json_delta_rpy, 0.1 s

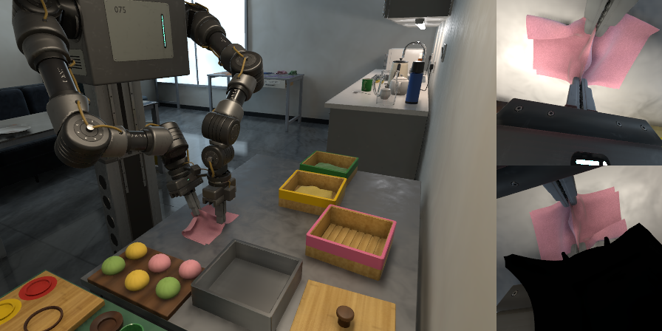R 371 -32 38, 38 9 -92, 22 -98 -1, 3. L 459 -13 36, 0 0 -100, -21 98 0, 3. Base. Camera 1073 -584 548, -61 70 -38, 75 66 -1

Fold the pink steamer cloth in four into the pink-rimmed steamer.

{"right": {"position": {"x": -0.3, "y": 0.3, "z": 4.3}, "grip": 0.05}, "left": {"position": {"x": -0.7, "y": -0.2, "z": 4.0}, "grip": 0.04}}
